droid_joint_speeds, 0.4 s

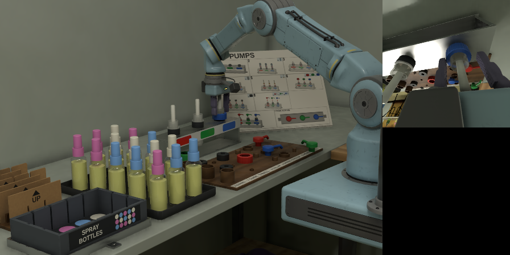R joints 12 59 -7 58 -14 74 -44, 710 -173 895, 0 0 -100, 8 -100 0, 53. Torso joints 518. Base. Camera -595 1309 1298, 67 -71 -22, -73 -69 -2

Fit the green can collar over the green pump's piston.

[-0.02, -0.30, 0.02, 0.56, 0.20, -0.48, 0.10, 0.27, -0.002, 0.000, 0.000, 0.000]
